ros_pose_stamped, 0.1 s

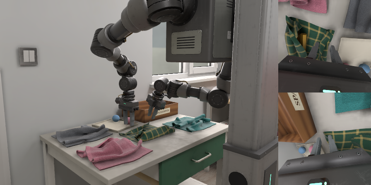R 533 -157 63, 37 1 -93, -93 -2 -37, 24. L 502 42 64, -2 0 -100, 100 3 -2, 38. Base. Camera -420 796 410, 74 -66 -15, -67 -74 0
right_pose: {position: {x: 0.5335, y: -0.1571, z: 0.0626}, orientation: {x: -0.702, y: 0.686, z: -0.133, w: 0.136}}
right_gripper: {position: 0.0238}
left_pose: {position: {x: 0.5019, y: 0.0419, z: 0.0637}, orientation: {x: -0.698, y: -0.716, z: 0.005, w: 0.007}}
left_gripper: {position: 0.0380}
base: {forward: 0.0000, left: 0.0000, turn_left: 0.000}

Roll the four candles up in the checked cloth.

right_pose: {position: {x: 0.5373, y: -0.1603, z: 0.0535}, orientation: {x: -0.702, y: 0.686, z: -0.133, w: 0.136}}
left_pose: {position: {x: 0.4949, y: 0.0272, z: 0.0555}, orientation: {x: -0.697, y: -0.715, z: -0.042, w: -0.042}}
